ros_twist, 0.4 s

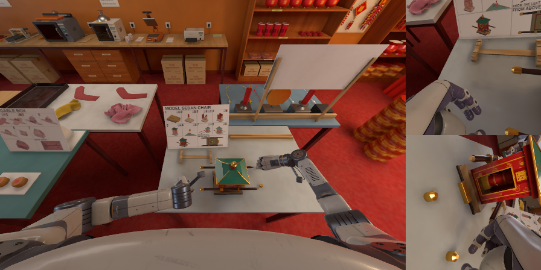R 502 -353 850, 48 13 -87, -26 97 0, 8, tips 16 30 123, 16 62 124, 7 43 73, -10 40 65, -21 39 58. L 348 62 902, 0 -34 -94, -76 -61 22, 21, tips 15 -29 124, 24 -65 125, 6 -65 125, -10 -40 66, -21 -39 59. Base. Head 0 51. Camera 126 0 1613, 63 0 -78, 0 -100 0

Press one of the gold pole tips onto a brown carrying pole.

right_twist: {linear: {x: 0.000, y: -0.001, z: -0.002}, angular: {x: 0.00, y: 0.00, z: 0.00}}
right_gripper: {position: 0.018}
right_thumb: {thumb_x: 0.000, thumb_y: 0.000, thumb_z: 0.000}
right_index: {index_x: 0.000, index_y: 0.000, index_z: 0.000}
right_middle: {middle_x: 0.000, middle_y: 0.000, middle_z: 0.000}
right_ring: {ring_x: 0.000, ring_y: 0.000, ring_z: 0.000}
right_little: {little_x: 0.000, little_y: 0.000, little_z: 0.000}
left_twist: {linear: {x: 0.000, y: 0.000, z: 0.000}, angular: {x: 0.00, y: 0.00, z: 0.00}}
left_gripper: {position: 0.021}
left_thumb: {thumb_x: 0.000, thumb_y: 0.000, thumb_z: 0.000}
left_index: {index_x: 0.000, index_y: 0.000, index_z: 0.000}
left_middle: {middle_x: 0.000, middle_y: 0.000, middle_z: 0.000}
left_ring: {ring_x: 0.000, ring_y: 0.000, ring_z: 0.000}
left_little: {little_x: 0.000, little_y: 0.000, little_z: 0.000}
cmd_vel: {linear: {x: 0.000, y: 0.000}, angular: {z: 0.000}}
head: {pan: 0.00, tilt: 0.00}
